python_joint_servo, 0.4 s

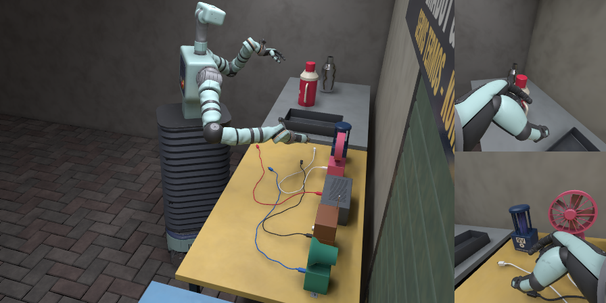R joints -14 64 12 103 108 -37 37, 435 -436 135, 34 73 -59, 91 -43 0, 31, tips 13 9 105, 13 70 106, 5 36 62. L joints 48 38 -18 131 60 -121 154, 519 146 350, 60 -60 -53, -71 -71 0, 32, tips 13 -9 104, 12 -70 105, 5 -37 62. Torso joints 284. Base. Camera -270 -2039 1033, 18 85 -49, 98 -21 1
right.servo_j([-0.249, 1.111, 0.209, 1.794, 1.885, -0.654, 0.641])
right.gripper.move(0.031)
right.move_thumb(0.013, 0.009, 0.105)
right.move_index(0.013, 0.070, 0.106)
right.move_middle(0.005, 0.036, 0.062)
left.servo_j([0.837, 0.663, -0.306, 2.290, 1.052, -2.107, 2.685])
left.gripper.move(0.032)
left.move_thumb(0.013, -0.009, 0.104)
left.move_index(0.012, -0.070, 0.105)
left.move_middle(0.005, -0.037, 0.062)
torso.move(0.284)
base.move(0.000, 0.000, 0.000)

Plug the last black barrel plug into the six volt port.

right.servo_j([-0.132, 0.917, 0.207, 1.473, 2.068, -0.843, 0.251])
right.move_thumb(0.013, 0.010, 0.105)
left.servo_j([0.836, 0.664, -0.305, 2.290, 1.052, -2.107, 2.685])
left.move_thumb(0.013, -0.008, 0.104)
